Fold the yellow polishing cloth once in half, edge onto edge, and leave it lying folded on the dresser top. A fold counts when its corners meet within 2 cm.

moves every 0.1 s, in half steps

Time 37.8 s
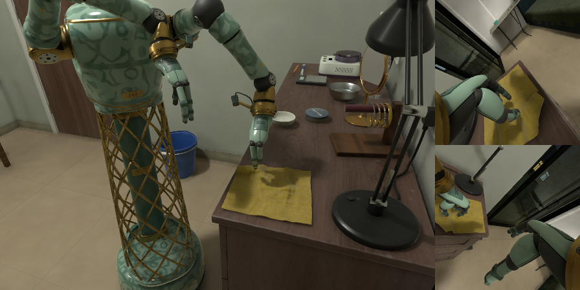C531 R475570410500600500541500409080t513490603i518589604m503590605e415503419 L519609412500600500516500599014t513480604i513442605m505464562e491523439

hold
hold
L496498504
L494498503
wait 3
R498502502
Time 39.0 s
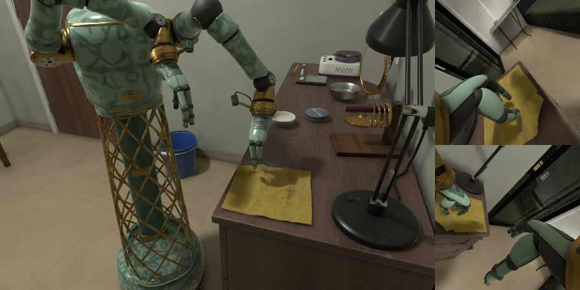C531 R475574410500600500541500409080t513490603i518589604m503590605e415506419 L519608413500600500516500599014t513480604i513442605m505464562e490523440

R496534502e502540498 Le491514505
R496536502e502542498 Le489516505
R498536502e502544498 Le489518507
R498536502e502542496 Le489518507
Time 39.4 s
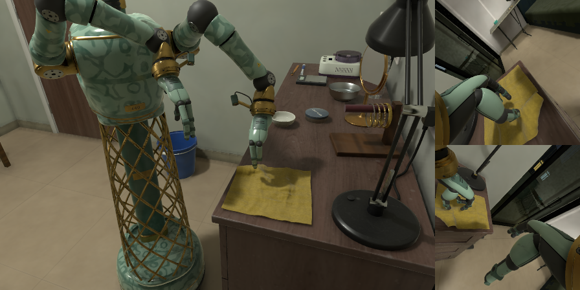C531 R475582410500600500541500409080t513490603i518589604m503590605e415515419 L518608413500600500516500599014t513480604i513442605m505464562e487526441

R496536502e502540496 Le491518505
R496532502e502536498 Le493518505
R498526502e502530498 Le496516504
R498518502e502524498 L496500502e498514502
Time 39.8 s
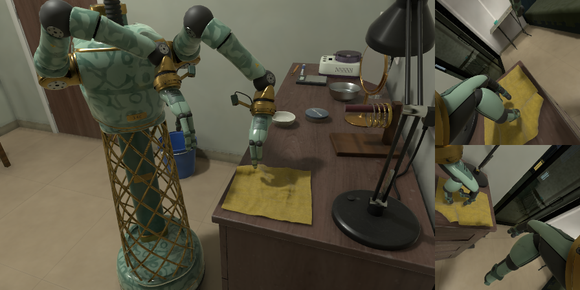C531 R475589410500600500541500409080t513490603i518589604m503590605e415522419 L519608413500600500515500599014t513480604i513442605m505464562e485529443

R496512502e502516496 L496502502e500512500
hold
L498500502
hold
hold
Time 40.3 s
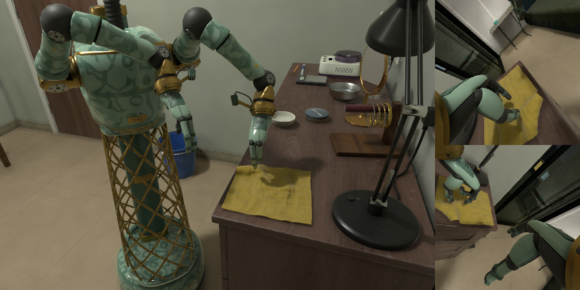C531 R475590410500600500541500409080t513490603i518589604m503590605e415523419 L518608413500600500516500599014t513480604i513442605m505464562e485529443

R500504502498498496500t500505501i500495501m500494500 L504500502
R504508504495494493500t500512501i500488501m500488500 L512500501498500500500
R509512509491488489500t500512501i500487501m500488500 L524498500496502500500
R513518511487482485500t500512500i500489500m500488500 L536498499496504500500
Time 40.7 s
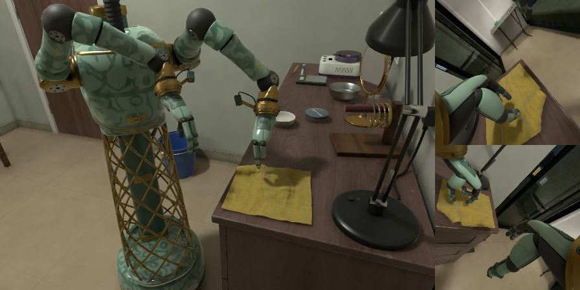C531 R477592411505600496545495411066t513500605i518578606m503579605e416523420 L522608413500600499516501599014t513480604i513442605m505464562e488530444

R515522513484478480500t500511500i500489500m500488500 L542498498
R517524514484478478500t500511500i500490500m500488500 L544498498496502500500
R517524514484478478500t500512500i500489500m500488500 L546498500494504499500
R519524514484476478500t500504500i500499500m500499500 L548500498
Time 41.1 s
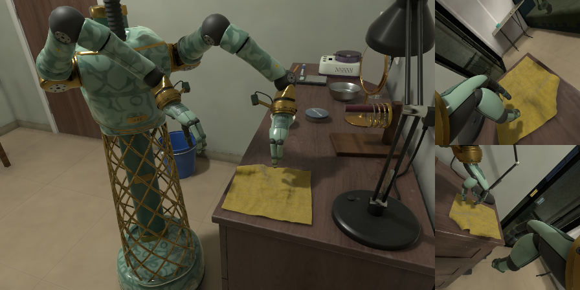C531 R482597413521597486557476421039t513513605i518565606m503565605e419525421 L532608412499600496519504598014t513480604i513442605m505464562e496534445

R519524512484476478500i500497500m500497500e518538482 L548500498496502500500
R519524512484476478500t500503500i500497500m500497500e515550471 L546500498496504502500
R519524512484476478500t500504499i500494499m500497499e513558469 L546504498496504500500
R521524510482476478500t500503500i500498500m500498500e511562469 L544506500496502500500
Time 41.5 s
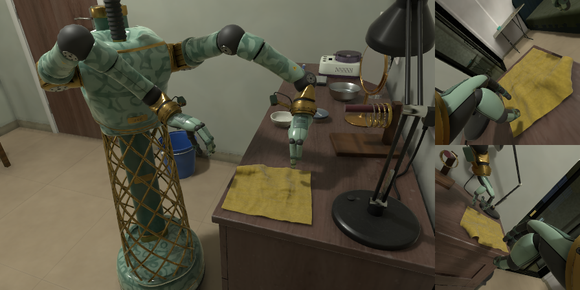C531 R487602416539590480565458437032t513516605i518561606m503561605e422534416 L544609411498600494522507597014t513480604i513442605m505464562e506541449

R521524508482476478500t500503500i500497500m500498500e509564473 L538506501494502499500
R521522508484476478500t500508499i500495499m500497500e504564476 L532508501
R521522508484476478500t500501500i500501500m499500500e500564478 L518510502498502500500
R522522506482478478500t500498500m500501500e498570480 L506510503
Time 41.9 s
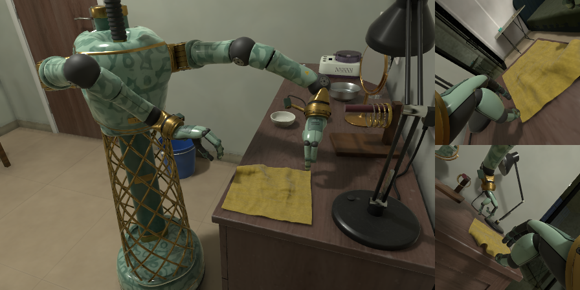C531 R493607417557579478566440455024t513522604i518557605m503559605e423548411 L552611411497600491523509597014t513480604i513442605m505464562e512549452

R522520504484478478500e497568486
R522520502484476478500e495562489 L496500502
R522520502484476478500e496556496 Le504514500
R522516500486478481500e494552497
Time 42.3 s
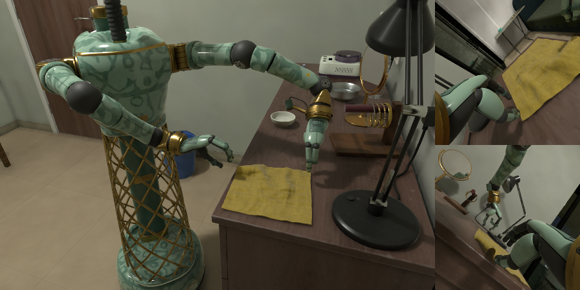C531 R499611417572566480561425475030t513518604i518561605m503561605e422561408 L552611411497600491523509597014t513480604i513442605m505464562e513551453

R520514500487482485500e496548502
R514512499489486487500e501538506
R508506501493490489500e501524506
R506502501495494493500
